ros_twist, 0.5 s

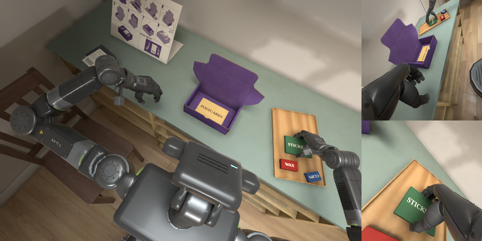R 557 -392 818, 0 0 -100, 96 29 0, 83, tips 16 -3 125, 21 95 126, 4 95 125, -12 95 121, -27 92 108. L 361 299 963, 0 0 -100, -65 76 0, 39, tips 15 -20 124, 21 -74 126, 4 -73 125, -12 -74 121, -27 -77 109. Base. Camera 77 39 1602, 38 15 -91, 46 -89 5

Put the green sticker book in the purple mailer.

right_twist: {linear: {x: 0.000, y: -0.001, z: 0.140}, angular: {x: 0.00, y: 0.00, z: 0.00}}
right_gripper: {position: 0.068}
right_thumb: {thumb_x: 0.000, thumb_y: 0.000, thumb_z: 0.000}
right_index: {index_x: 0.000, index_y: 0.000, index_z: 0.000}
right_middle: {middle_x: 0.000, middle_y: 0.000, middle_z: 0.000}
right_ring: {ring_x: 0.000, ring_y: 0.000, ring_z: 0.000}
right_little: {little_x: 0.000, little_y: 0.000, little_z: 0.000}
left_twist: {linear: {x: 0.001, y: 0.000, z: 0.000}, angular: {x: 0.00, y: 0.00, z: 0.00}}
left_gripper: {position: 0.039}
left_thumb: {thumb_x: 0.000, thumb_y: 0.000, thumb_z: 0.000}
left_index: {index_x: 0.000, index_y: 0.000, index_z: 0.000}
left_middle: {middle_x: 0.000, middle_y: 0.000, middle_z: 0.000}
left_ring: {ring_x: 0.000, ring_y: 0.000, ring_z: 0.000}
left_little: {little_x: 0.000, little_y: 0.000, little_z: 0.000}
cmd_vel: {linear: {x: 0.000, y: 0.000}, angular: {z: 0.000}}
